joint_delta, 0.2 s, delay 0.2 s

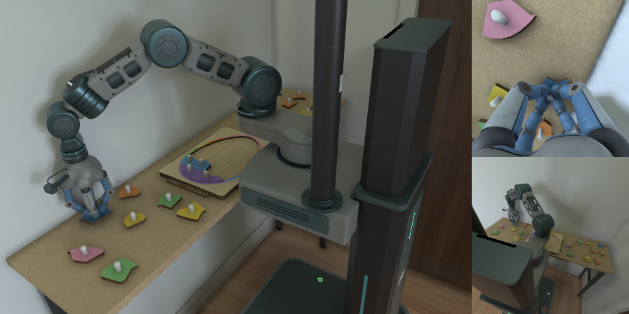R joints 6 -65 50 73 0 57 90, 475 395 830, 0 0 -100, 86 -52 0, 11, tips 0 -15 158, 15 0 158, 0 15 158, -16 0 157. Torso joints 567. Base. Camera -339 800 1454, 53 -67 -52, -81 -58 -8

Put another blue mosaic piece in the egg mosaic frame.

R500500495500500505500489t500507496i487500493m500487494r512500494 B500500500
